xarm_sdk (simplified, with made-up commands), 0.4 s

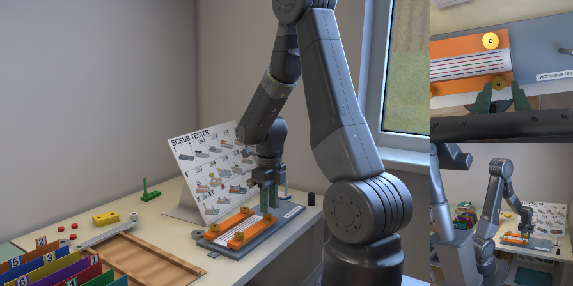R 380 -206 73, 0 0 -100, -7 -100 0, 33. Base. Camera -115 690 508, 59 -77 -24, -80 -61 -1
arm.set_servo_cartesian([380.2, -206.4, 72.8, 179.9, 0.0, -4.0])
arm.set_gripper_position(256)
base.move(0.0, 0.0, 0.0)

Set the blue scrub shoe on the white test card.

arm.set_servo_cartesian([390.8, -245.6, 85.4, 180.1, 0.0, 13.4])
arm.set_gripper_position(170)
base.move(0.1, 0.1, 0.0)
